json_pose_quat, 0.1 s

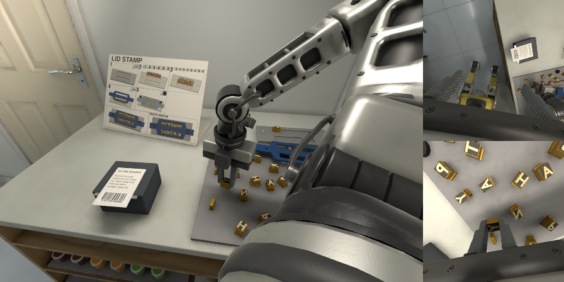R 255 -371 917, 0 0 -100, -99 -17 0, 21. L 402 -42 1276, 0 0 -100, 0 -100 0, 110. Base. Head -55 35. Camera 91 -72 1277, 47 -67 -58, -82 -58 0
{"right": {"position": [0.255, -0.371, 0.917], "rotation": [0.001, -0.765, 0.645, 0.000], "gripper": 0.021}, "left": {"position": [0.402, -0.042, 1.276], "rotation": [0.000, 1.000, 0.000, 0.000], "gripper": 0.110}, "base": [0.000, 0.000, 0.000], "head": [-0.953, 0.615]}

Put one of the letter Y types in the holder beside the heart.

{"right": {"position": [0.254, -0.385, 0.935], "rotation": [0.001, -0.750, 0.661, 0.000], "gripper": 0.012}}
